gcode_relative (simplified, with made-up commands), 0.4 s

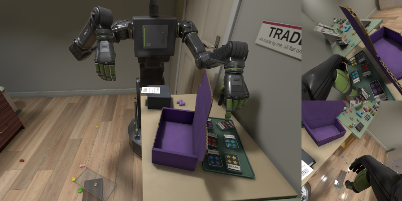R 500 -237 214, -24 0 -97, 97 0 -24, 36, tips 15 21 124, 21 72 125, 4 72 125, -12 73 122, -28 75 109. L 700 189 137, 0 0 -100, -97 23 0, 56, tips 15 1 124, 15 -95 125, 6 -44 74, -10 -40 66, -22 -39 60. Base. Camera 1108 -134 481, -82 9 -56, 10 99 0

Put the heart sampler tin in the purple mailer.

T1 G91 G1 X0.0 Y0.0 Z0.0 A0.0 B0.0 C0.0 S36.1
T2 G91 G1 X-31.3 Y51.8 Z-0.3 A-0.2 B0.0 C3.2 S55.5
M100 (base) 17.5 -12.8 -3.1
